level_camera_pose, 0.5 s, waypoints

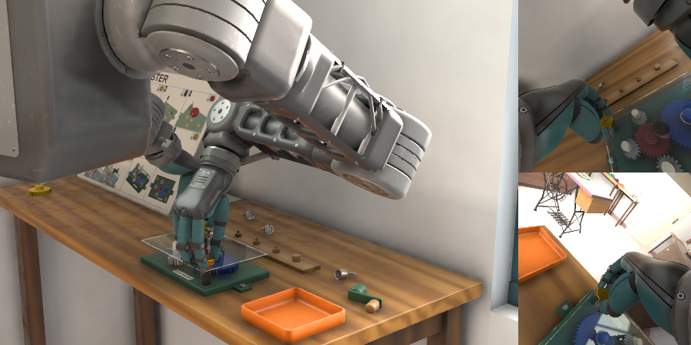R -85 421 1135, 0 100 0, -56 0 -83, 21, tips 15 27 124, 24 63 125, 7 64 125, -10 40 62. L -108 420 1315, 0 100 0, -75 0 -66, 20, tips 15 -28 124, 24 -63 125, 6 -64 125, -10 -40 61. Base. Camera 1278, 0 24 97, 100 1 0
R479605534500600500444500417021t500500500i500500500m500500500r500500500 L473605579500600500425500434020t500500500i500500500m500500500r500500500 B500500500

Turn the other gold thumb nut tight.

R479606534500600500402500478006t502518495i498491497m499489496r500501495 L473605579499600500400499504006t502481494i498510496m500509496r500499496
